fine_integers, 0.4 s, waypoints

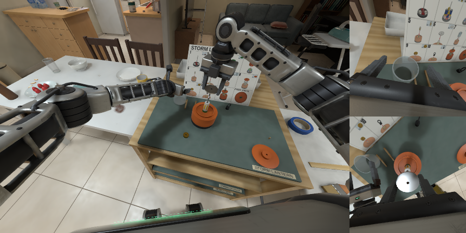R 490 -202 1023, 0 0 -100, -67 -74 0, 54. L 648 -91 923, 70 -48 -53, -57 -82 0, 107. Base. Head -6 51. Camera 116 -8 1327, 63 -7 -78, -11 -99 0
49022,-20171,102286,29288,-11321,36,5421,64802,-9146,92309,24058,-7530,13326,10681,0,0,0,-1067,8900

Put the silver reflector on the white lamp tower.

49022,-20171,100886,29227,-11334,-31,4423,64771,-9196,92311,24072,-7550,13310,10681,-1,-4,0,-947,8832
